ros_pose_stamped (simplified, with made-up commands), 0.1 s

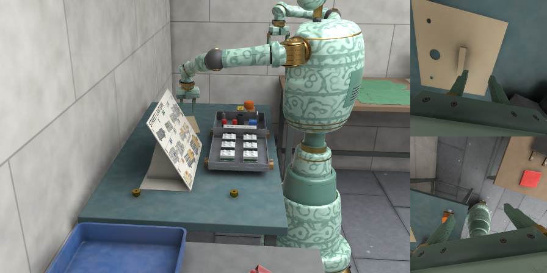R 419 -398 309, 1 0 -100, -50 -87 -1, 110. L 570 261 77, 0 0 -100, -72 -69 0, 46. Base. Camera -667 1864 792, 53 -75 -39, -82 -58 0
right_pose: {position: {x: 0.4195, y: -0.3981, z: 0.3089}, orientation: {x: -0.966, y: 0.259, z: -0.004, w: 0.003}}
right_gripper: {position: 0.1100}
left_pose: {position: {x: 0.5703, y: 0.2605, z: 0.0774}, orientation: {x: 0.919, y: -0.394, z: -0.003, w: 0.000}}
left_gripper: {position: 0.0464}
base: {forward: 0.0000, left: 0.0000, turn_left: 0.000}

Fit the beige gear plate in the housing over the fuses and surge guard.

right_pose: {position: {x: 0.4194, y: -0.3984, z: 0.3088}, orientation: {x: -0.966, y: 0.259, z: -0.004, w: 0.003}}
left_pose: {position: {x: 0.5701, y: 0.2605, z: 0.0772}, orientation: {x: 0.919, y: -0.394, z: -0.002, w: 0.000}}
base: {forward: 0.0040, left: 0.0024, turn_left: 0.000}
